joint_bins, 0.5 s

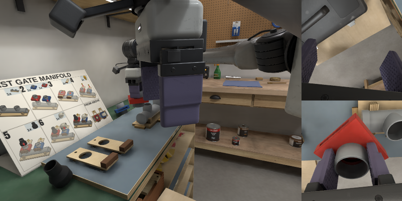R joints 69 80 -62 110 90 -99 59, 427 -472 1054, 0 0 -100, -50 -87 0, 43. L joints 85 11 -64 101 90 -115 89, 449 -13 1147, 0 0 -100, 0 -100 0, 94. Torso joints 340. Base. Camera 507 187 1205, -19 -94 -27, -98 21 -4

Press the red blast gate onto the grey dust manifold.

117 165 129 127 137 144 207 91 128 128 128 128 128 128 128 255 128 128 128 128
